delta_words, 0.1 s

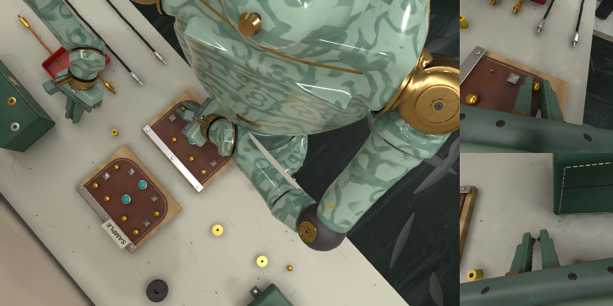R -416 1093 210, -41 72 -56, -81 0 59, 13. L -126 1091 228, -61 64 47, 61 0 79, 14. Base. Camera 1125, -1 99 10, 100 1 0

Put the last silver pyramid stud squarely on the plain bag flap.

R right 0 close 13 L right 1 down 2 tipright 1 open 10 B500500500
